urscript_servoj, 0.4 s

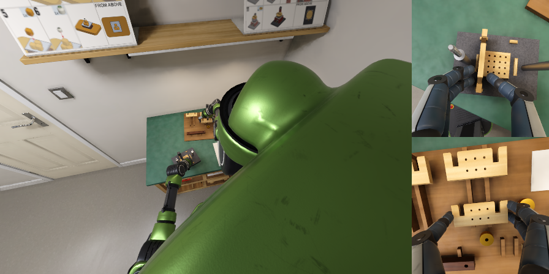R joints 53 34 37 45 -69 64, 505 -658 883, 16 -18 -97, -74 -67 0, 92, tips 0 -56 145, 12 53 146, -12 54 147. L joints -56 13 69 27 -43 101, 407 -251 891, 43 -14 -89, -36 -93 -3, 20, tips 0 20 145, 12 -18 146, -12 -18 146. Torso joints 794. Base. Head -54 57. Camera 74 -59 1786, 32 -43 -84, -81 -59 0
servoj([0.9232, 0.5999, 0.6412, 0.7827, -1.1962, 1.1106]) # right
rq_move(69) # right
set_thumb([0.000, -0.056, 0.145]) # right
set_index([0.012, 0.053, 0.146]) # right
set_middle([-0.012, 0.054, 0.147]) # right
servoj([-0.9738, 0.2188, 1.2108, 0.4786, -0.7469, 1.7572]) # left
rq_move(214) # left
set_thumb([0.000, 0.020, 0.145]) # left
set_index([0.012, -0.018, 0.146]) # left
set_middle([-0.012, -0.018, 0.146]) # left
set_torso([0.794])
set_base([0.000, 0.000, 0.0000])
set_head([-0.9362, 1.0026])

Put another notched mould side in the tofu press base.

servoj([0.9173, 0.5521, 0.7946, 0.7476, -1.2791, 1.1820]) # right
rq_move(100) # right
set_thumb([0.000, -0.042, 0.146]) # right
set_index([0.012, 0.043, 0.147]) # right
set_middle([-0.012, 0.045, 0.148]) # right
servoj([-0.9740, 0.2044, 1.2894, 0.4480, -0.8042, 1.7993]) # left
rq_move(204) # left
set_thumb([0.000, 0.025, 0.146]) # left
set_index([0.012, -0.019, 0.146]) # left
